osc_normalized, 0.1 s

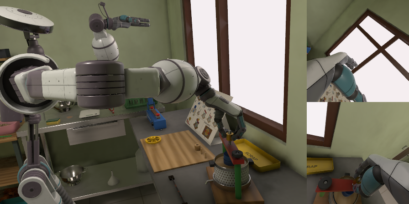R 686 -525 232, 1 3 -100, 62 -78 -2, 17, tips 22 39 153, 34 76 154, 9 77 154. L 611 95 720, 71 -68 -17, -69 -72 3, 119, tips 21 14 152, 30 -130 154, 6 -130 154. Base. Camera 109 -1245 631, 35 90 -26, 92 -38 -11

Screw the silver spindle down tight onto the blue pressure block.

[0.001, -0.005, 0.000, -0.006, 0.007, -0.199, 0.96, 0.000, 0.000, 0.000, 0.000, 0.000, 0.000, 0.000, 0.000, 0.000, 0.000, 0.000, 0.000, 0.000, 0.000, 0.000, -1.00, 0.000, 0.000, 0.000, 0.000, 0.000, 0.000, 0.000, 0.000, 0.000, 0.000, 0.000, 0.000]
